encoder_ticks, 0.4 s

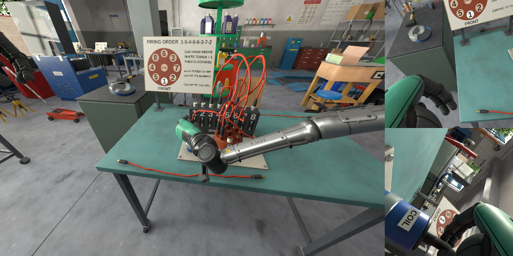R joints 123 25 -127 115 -6 -62 38, 620 0 947, 96 -26 -11, 26 96 0, 9, tips 16 34 124, 21 59 125, 6 58 124, -10 43 55, -22 42 51. L joints 110 75 -47 101 94 -105 44, 459 349 1162, -6 -30 -95, -98 -18 12, 24, tips 15 -27 124, 23 -66 125, 7 -66 125, -10 -40 66, -22 -39 60. Torso joints 167. Base. Head 0 22. Camera 194 0 1226, 82 0 -57, 0 -100 0
3450,2330,607,3352,1982,1342,2480,9,16,34,124,21,59,125,6,58,124,-10,43,55,-22,42,51,3294,2899,1513,3194,3114,854,2547,24,15,-27,124,23,-66,125,7,-66,125,-10,-40,66,-22,-39,60,167,0,0,2048,2048,2299

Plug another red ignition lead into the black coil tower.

3448,2330,607,3350,1980,1343,2481,16,17,30,124,20,62,125,7,62,125,-10,44,55,-21,41,51,3294,2899,1512,3194,3114,854,2547,23,15,-27,124,23,-66,125,7,-66,125,-10,-40,66,-21,-39,59,168,0,0,2048,2049,2300
